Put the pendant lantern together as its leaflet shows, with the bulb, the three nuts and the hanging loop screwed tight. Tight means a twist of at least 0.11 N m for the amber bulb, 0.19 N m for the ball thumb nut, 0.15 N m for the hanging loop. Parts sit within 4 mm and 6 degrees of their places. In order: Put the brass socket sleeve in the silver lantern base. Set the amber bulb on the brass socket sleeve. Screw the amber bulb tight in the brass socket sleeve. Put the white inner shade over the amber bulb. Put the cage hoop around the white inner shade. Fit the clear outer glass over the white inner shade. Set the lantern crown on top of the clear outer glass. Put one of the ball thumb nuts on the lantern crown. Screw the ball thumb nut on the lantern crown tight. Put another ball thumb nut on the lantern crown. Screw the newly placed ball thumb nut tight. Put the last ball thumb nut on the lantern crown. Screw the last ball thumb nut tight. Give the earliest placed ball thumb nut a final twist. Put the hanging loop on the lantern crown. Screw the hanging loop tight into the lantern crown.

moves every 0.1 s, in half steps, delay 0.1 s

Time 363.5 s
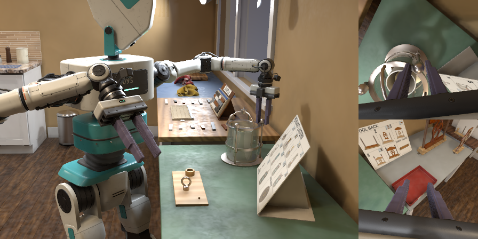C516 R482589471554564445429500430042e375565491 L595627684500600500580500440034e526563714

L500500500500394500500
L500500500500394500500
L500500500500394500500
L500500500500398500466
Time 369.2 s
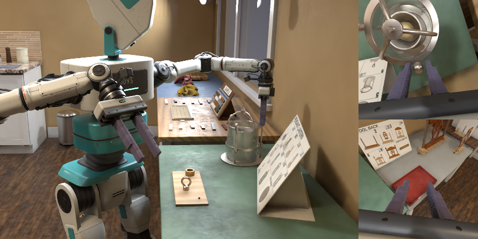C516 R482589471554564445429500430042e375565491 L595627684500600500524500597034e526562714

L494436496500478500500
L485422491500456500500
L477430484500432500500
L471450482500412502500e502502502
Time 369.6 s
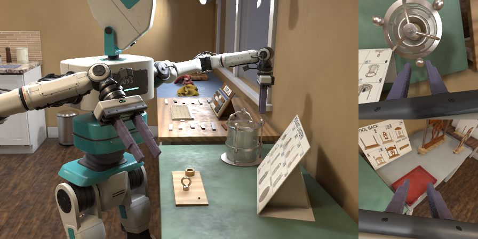C516 R482589471554564445429500430042e375565491 L593612683501600500500500600040e526563714

L469466482500404502500e494498506
L468478480500404500500
L468486480500404500500
L468490480498404502500
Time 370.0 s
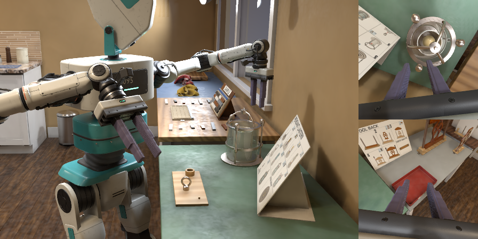C516 R482589471554564445429500430042e375565491 L586605679501600501433500575040e524561715

L470494480498402502500
L469496482500402500500
L468498480500404500500
L468498480498404500500
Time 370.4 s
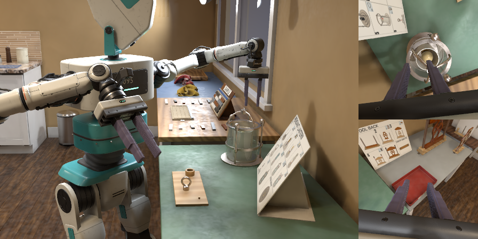C516 R482589471554564445429500430042e375565491 L579604675501600501400501509040e521557717

L468500480498402500500
L468500480498402500500e490490505
L468502480498402500500e490492505
L470508480500404500500e486482505
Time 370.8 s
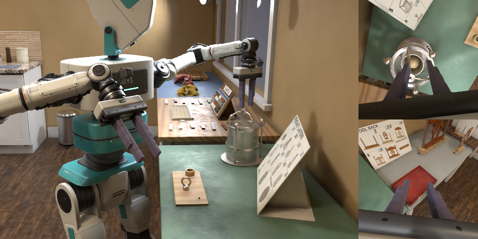C516 R482589471554564445429500430042e375565491 L572604670500600500421501439040e518553719

L470516480500404500500e486482505
L471526482498404500500
L473544484498414500500
L477560486500430502500
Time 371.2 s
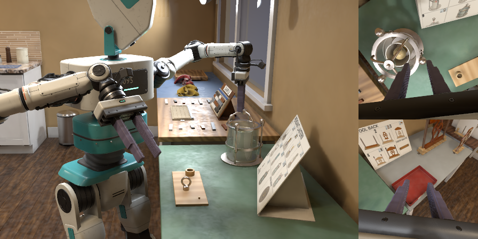C516 R482589471554564445429500430042e375565491 L565609666501600500481500402040e514549720

L487554491500458502500
L496540496
L498520500498498498500
hold
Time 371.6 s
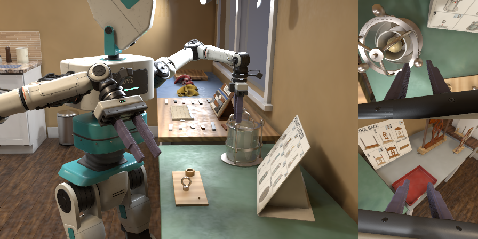C516 R482589471554564445429500430042e375565491 L562620664500600500507500400040e514548720

L500498500500500500500
hold
hold
L500516500
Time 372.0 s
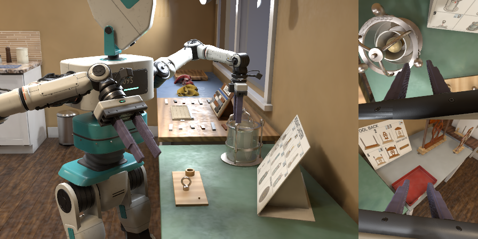C516 R482589471554564445429500430042e375565491 L562620664500600500508500400040e513548721

L500530500
L500534500
L500530500
L500516500
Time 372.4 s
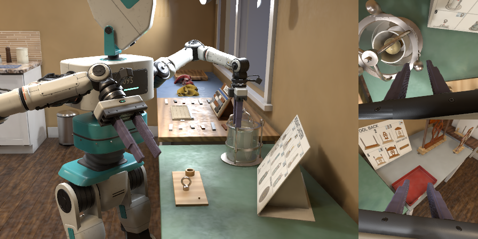C516 R482589471554564445429500430042e375565491 L562626664500600500508500400040e514548720

hold
L500500500
L500500500500500500460
hold
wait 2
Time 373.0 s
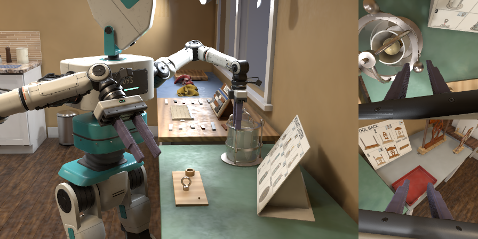C516 R482589471554564445429500430042e375565491 L562627664500600500508500400032e514548720

hold
hold
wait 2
L500500500500524500500
L500500500500550500500
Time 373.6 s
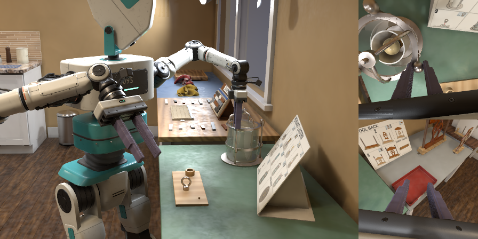C516 R482589471554564445429500430042e375565491 L562627664500600500505500400024e514548720

L500500500500574500500
L500500500500592500500
L500500500500600500500
L500500502500604500500e500510502
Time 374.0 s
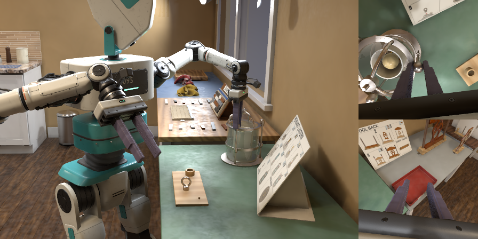C516 R482589471554564445429500430042e375565491 L562627664500600500447500415024e514549720

L500500502500604500500
L500500500500602500500
L500500500500602500500
L500500500500604500500
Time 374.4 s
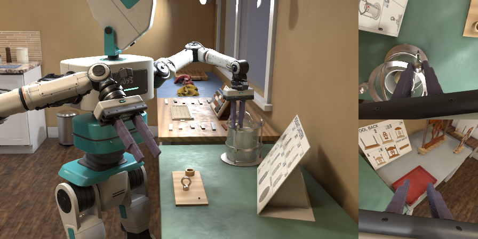C516 R482589471554564445429500430042e375565491 L562627664500600500402500478024e514550721

L500500500500606500500
L500500500500606500500
L500500500500606502500
L500500500500606500500
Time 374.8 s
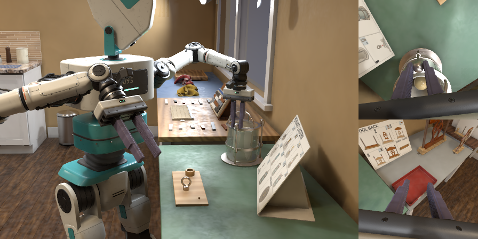C516 R482589471554564445429500430042e375565491 L562627664500600500416500554024e514551721

L500500500500606500500
L500500500500604500500e502512502
L500500500500592500500
L500500500502578500500
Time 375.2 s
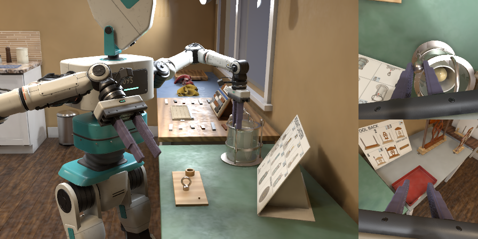C516 R482589471554564445429500430042e375565491 L563627664500600500477500597025e514552721

L500500500502560500500
L500500500500544500500
L500500500500530500500
L498500502500520500500
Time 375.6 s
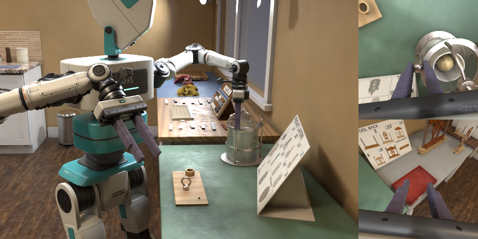C516 R482589471554564445429500430042e375565491 L563627664500600500517500599024e514553721

L498500502500514500500
L500500502500512500500
L500500502500512500500
L500500502500510500500
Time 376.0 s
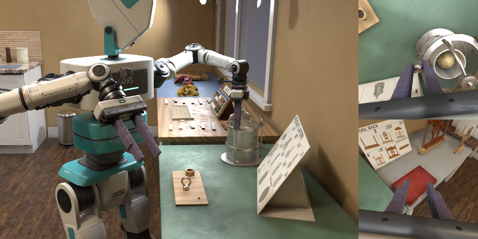C516 R482589471554564445429500430042e375565491 L563627664500600500526500597024e514552721

L500500502502508500500
hold
hold
L500500502500502500510
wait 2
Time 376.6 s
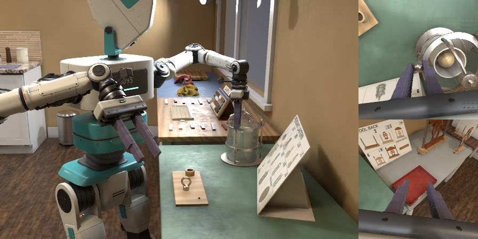C516 R482589471554564445429500430042e375565491 L563627664500600500529500596024e514552721

hold
hold
hold
hold
hold
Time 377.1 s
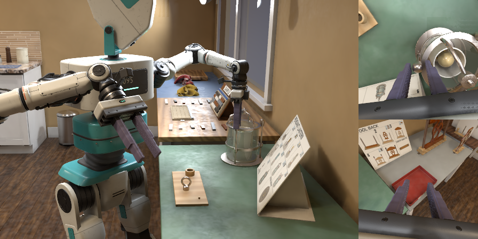C516 R482589471554564445429500430042e375565491 L563627664500600500530500595034e514552721

L500480498
L498460496500496500496
L485448483500478500500
L471450466500454500500
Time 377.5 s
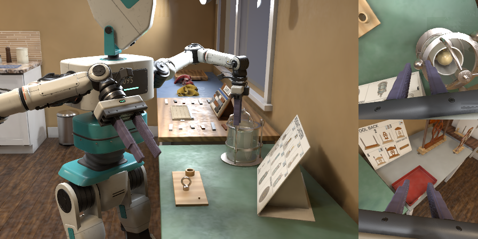C516 R482589471554564445429500430042e375565491 L562621664501600500527500596034e514552722

L458480447500432502500
L447516434500416502500
L445532430500410502500
L445534432500410500500
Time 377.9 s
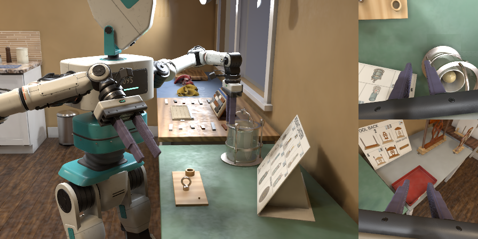C516 R482589471554564445429500430042e375565491 L552619651500600501472499596030e518556719

L447534432498410500500
L447534432498412500500
L445534432500410500500
L445534430498408500500
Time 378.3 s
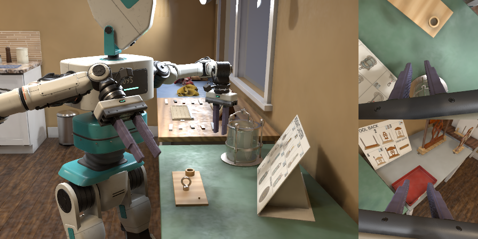C516 R482589471554564445429500430042e375565491 L540627636500600501418500557030e529568711

L444536428498408500500e543574429
L445536430500406500500e540570417
L442534428500406500500
L440536426498404500500e527550408
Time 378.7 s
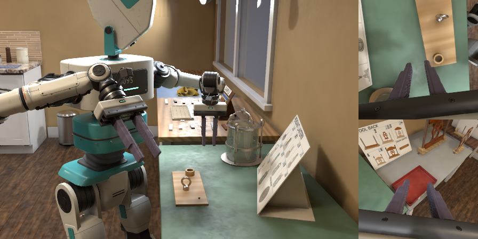C516 R482589471554564445429500430042e375565491 L527635620500600501401500490030e539585694

L440536424498402500500e529512412
L442536426498402500500e527494410
L442536428498404500500e519500408
L445536432498410500500e507514411
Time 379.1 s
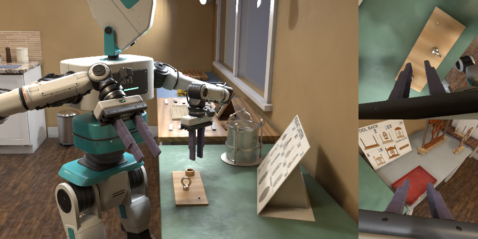C516 R482589471554564445429500430042e376565491 L514643604500600501434501425030e545591672

L456534445498426500500e497526428
L476534470498458502500
L491528489498484502500
L498514496
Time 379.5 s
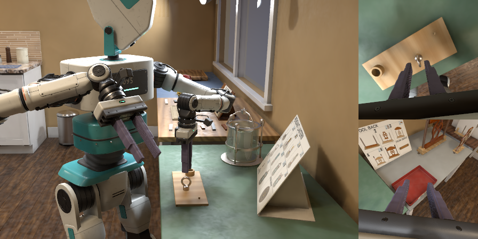C516 R482589471554564445429500430042e375565491 L506650594500600500472500404030e545595657

hold
L500500500500500500500
hold
L500502502500498500500
L500506502500494500500
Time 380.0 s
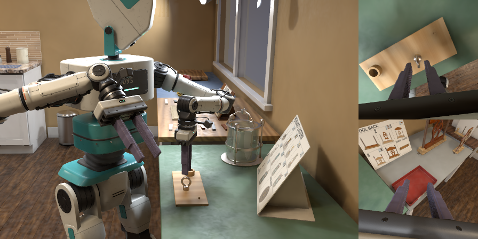C516 R482589471554564445429500430042e375565491 L506652594500600500474500404030e545597657

L500514502500490500500
L500524502502486500500
L500532502502486500500
L500536500
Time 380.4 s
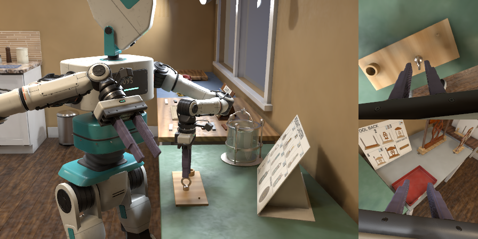C516 R482589471554564445429500430042e375565491 L506656594500600501482501402030e544598658

L500536500
L500530500
L500522500
L500512500
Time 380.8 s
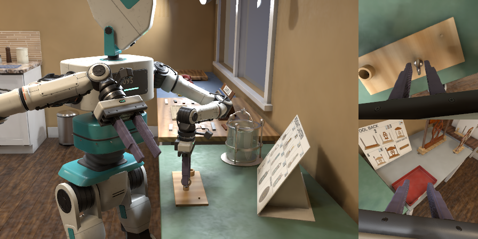C516 R482589471554564445429500430042e375565491 L506663594500600501484501401030e543601659

hold
hold
L500498500498500500470
hold
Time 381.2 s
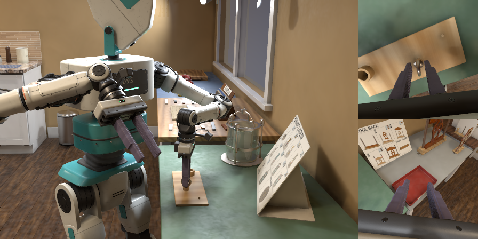C516 R482589471554564445429500430042e375565491 L506664594500600501484501401030e542602659

hold
hold
hold
hold
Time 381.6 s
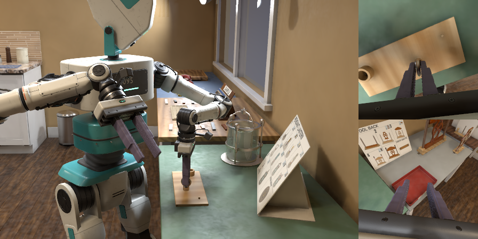C516 R482589471554564445429500430042e375565491 L506664594500600500484500401007e543602660

hold
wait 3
L500482500
L506462502500498498500
L535448507497498490500
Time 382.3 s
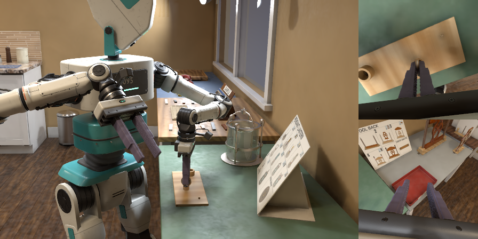C516 R482589471554564445429500430042e375565491 L506662594500600500484500401007e543601660

L565444517493496481500
L588446523488496475500
L598450525488496471500
L604452524486494469500
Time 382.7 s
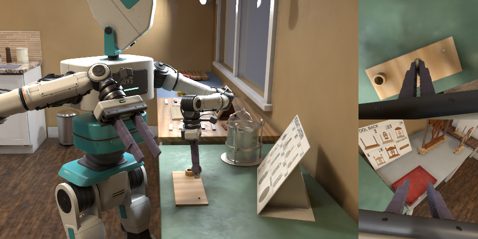C516 R482589471554564445429500430042e375565491 L519650598513599494486496401007e545594667

L604452524486494469500
L602450526486494469500
L599448531486494471500
L595446537486494475500
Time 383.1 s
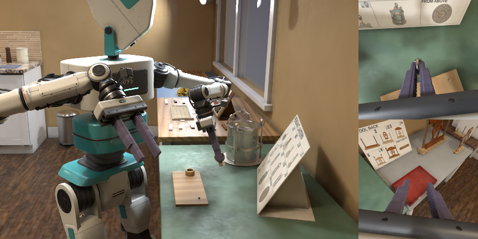C516 R482589471554564445429500430042e375565491 L542640603536592484489488401007e544585684

L588446546488494479500
L578446554491494487500
L571446563493494492500
L560446574496494498500
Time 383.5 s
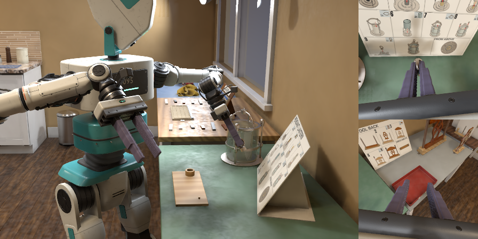C516 R482589471554564445429500430042e375565491 L561628613550584478491480402007e536574702

L546446581498494504500
L533448588501494510500
L521452593505494518500e443470544
L509454598508494523500e454486532
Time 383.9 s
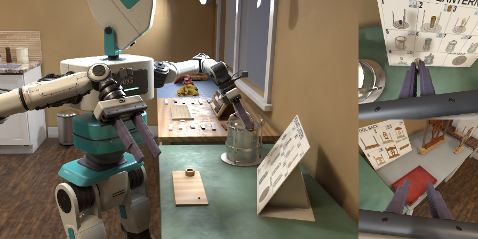C516 R482589471554564445429500430042e375565491 L572616631548585479496479402007e521563718

L500456600510494527500
L494458603512494529500
L490458603512494531500
L488458603512494531500
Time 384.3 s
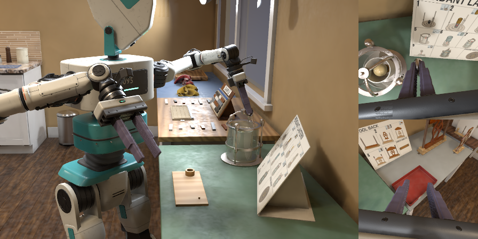C516 R482589471554564445429500430042e375565491 L573605653531594487503485401007e512560724

L488458603514494531500
L489464599514494531500e513490491
L491472587514494527500e509478491
L494498557511496517500e496474498
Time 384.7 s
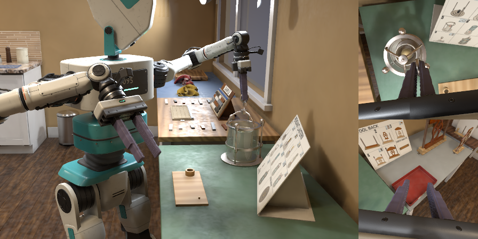C516 R482589471554564445429500430042e375565491 L571596676508600495510494401007e512558724

L496522524507498508500e486474503
L499520508
hold
hold
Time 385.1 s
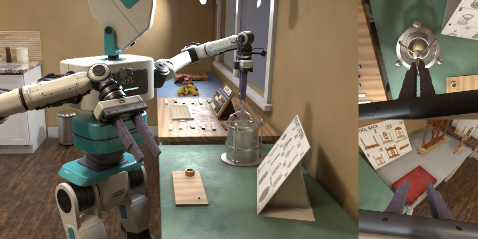C516 R482589471554564445429500430042e375565491 L570598684500600500512500401007e510553724

L502500498
L504502498
L508506499
L508508501e502494498
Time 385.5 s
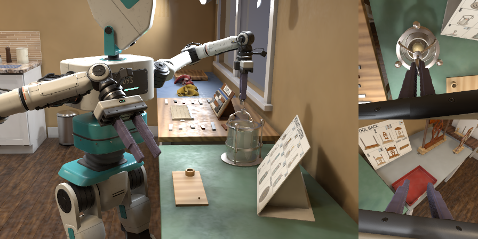C516 R482589471554564445429500430042e375565491 L570598683500600500512500401007e511553724

L508508501e500490498
L508506501e502496498
L508506499498500500500e508500495
L506508500e502496498
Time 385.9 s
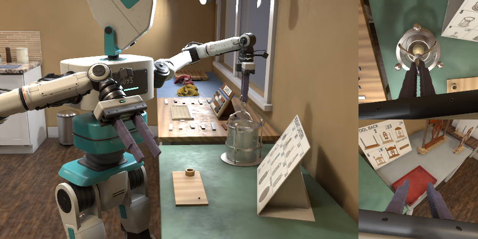C516 R482589471554564445429500430042e375565491 L572600683500600500512500401007e511553723

L504508500e498496500
L500508500e498496500
L500510500
L500512500
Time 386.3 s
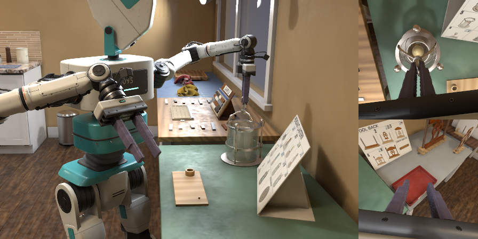C516 R482589471554564445429500430042e375565491 L573602683500600500512500401007e511552723

L500512500
hold
L502502500500500500500
hold
hold
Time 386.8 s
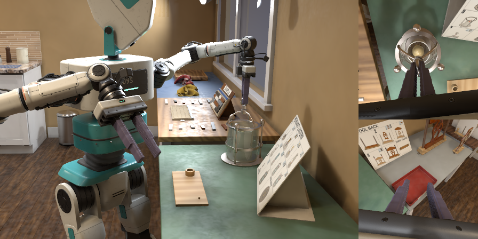C516 R482589471554564445429500430042e375565491 L573603684500600500512500401007e511552723

L502502500500522500500
L502502500500550500500
L502502500500576500500
L502502500500596500500
